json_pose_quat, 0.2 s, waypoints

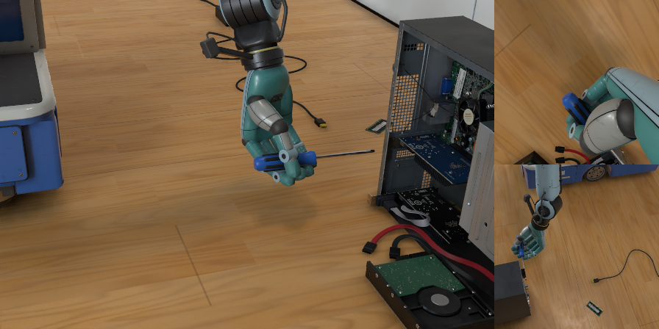R 459 596 82, 84 25 -48, -46 -13 -88, 0, tips 19 54 144, 24 65 148, 5 60 147, -15 66 144, -33 71 131. Camera 1283 236 573, -83 29 -47, 32 95 3
{"arm": {"position": [0.459, 0.596, 0.082], "rotation": [0.410, -0.687, 0.515, -0.307], "gripper": 0.000, "thumb": [0.019, 0.054, 0.144], "index": [0.024, 0.065, 0.148], "middle": [0.005, 0.060, 0.147], "ring": [-0.015, 0.066, 0.144], "little": [-0.033, 0.071, 0.131]}}

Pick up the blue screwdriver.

{"arm": {"position": [0.459, 0.597, 0.082], "rotation": [0.411, -0.687, 0.515, -0.305], "thumb": [0.022, 0.072, 0.136], "index": [0.024, 0.050, 0.142], "middle": [0.005, 0.058, 0.146], "ring": [-0.015, 0.065, 0.143], "little": [-0.032, 0.070, 0.130]}}
